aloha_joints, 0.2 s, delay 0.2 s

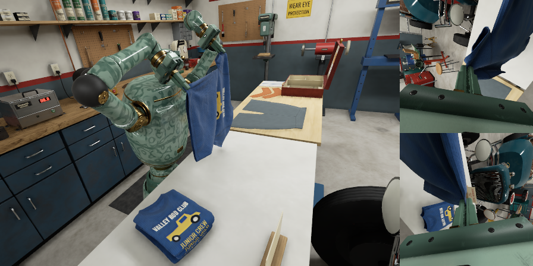R joints 158 49 -77 129 -117 128 -53, 380 -187 448, 70 -1 -71, 71 0 70, 3. L joints 164 41 -77 111 161 -135 35, 380 167 531, 71 -1 -71, -71 0 -71, 3. Torso joints 238. Base. Camera 790 -806 631, -46 77 -45, 88 47 -8
[2.870, 0.713, -1.346, 1.936, 2.818, -2.364, 0.612, 0.03, 2.759, 0.858, -1.338, 2.255, -2.044, 2.235, -0.928, 0.03, 0.238, 0.000, 0.000, 0.000]

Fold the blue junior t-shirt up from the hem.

[2.875, 0.712, -1.348, 1.930, 2.822, -2.368, 0.610, 0.00, 2.764, 0.859, -1.336, 2.255, -2.042, 2.238, -0.930, 0.00, 0.238, 0.000, 0.000, 0.000]
